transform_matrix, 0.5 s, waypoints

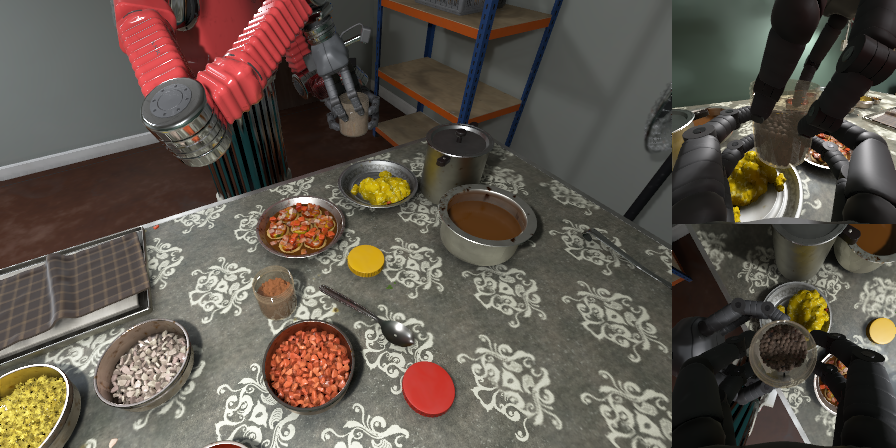R 430 -154 212, 35 11 -93, 31 -95 0, 56, tips 20 -37 146, 18 35 146, -18 34 146, -18 -36 146. L 431 -148 178, 31 -95 0, -95 -31 -1, 58, tips 18 36 146, 18 -37 146, -18 -37 146, -18 35 146. Camera 645 -842 545, -26 67 -70, 94 33 -4
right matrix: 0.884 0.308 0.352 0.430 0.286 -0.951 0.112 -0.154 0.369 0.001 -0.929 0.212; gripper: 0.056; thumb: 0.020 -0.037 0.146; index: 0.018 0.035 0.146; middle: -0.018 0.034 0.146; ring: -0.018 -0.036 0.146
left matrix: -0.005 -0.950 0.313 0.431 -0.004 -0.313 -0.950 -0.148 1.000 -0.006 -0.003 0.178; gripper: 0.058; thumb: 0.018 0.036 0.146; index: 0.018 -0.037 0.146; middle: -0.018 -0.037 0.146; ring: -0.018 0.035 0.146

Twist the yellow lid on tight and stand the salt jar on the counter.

right matrix: 0.885 0.303 0.354 0.427 0.282 -0.953 0.111 -0.164 0.371 0.002 -0.929 0.243; gripper: 0.091; thumb: 0.019 -0.055 0.146; index: 0.018 0.054 0.146; middle: -0.018 0.054 0.147; ring: -0.018 -0.054 0.146
left matrix: -0.003 -0.951 0.310 0.431 -0.003 -0.310 -0.951 -0.148 1.000 -0.004 -0.002 0.178; gripper: 0.043; thumb: 0.018 -0.001 0.132; index: 0.018 0.014 0.124; middle: -0.018 0.014 0.124; ring: -0.018 -0.014 0.124
